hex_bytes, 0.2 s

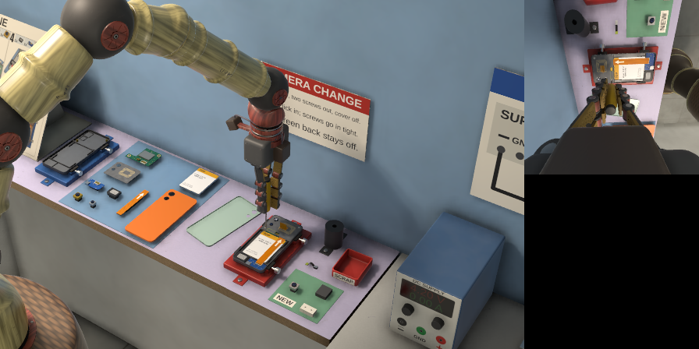R 9 1175 1384, 0 100 0, -56 0 -83, 15. Camera 1280, 0 62 78, 100 0 0

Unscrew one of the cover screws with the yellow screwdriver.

7F48007EF800800800FFF
